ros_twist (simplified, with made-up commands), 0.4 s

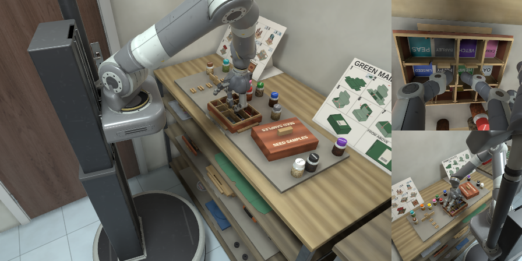R 491 115 923, -3 11 -99, -22 97 11, 13, tips 0 -19 176, 30 111 168, 0 17 178, -30 110 168. Base. Camera 81 -791 1633, 19 73 -65, 96 -27 -3

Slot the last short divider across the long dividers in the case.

twist: {linear: {x: 0.001, y: 0.020, z: 0.074}, angular: {x: 0.00, y: 0.00, z: 0.11}}
gripper: {position: 0.014}
thumb: {thumb_x: 0.000, thumb_y: 0.000, thumb_z: 0.000}
index: {index_x: 0.000, index_y: 0.023, index_z: -0.018}
middle: {middle_x: 0.000, middle_y: 0.000, middle_z: 0.000}
ring: {ring_x: 0.000, ring_y: 0.025, ring_z: -0.019}
cmd_vel: {linear: {x: 0.000, y: 0.000}, angular: {z: 0.000}}
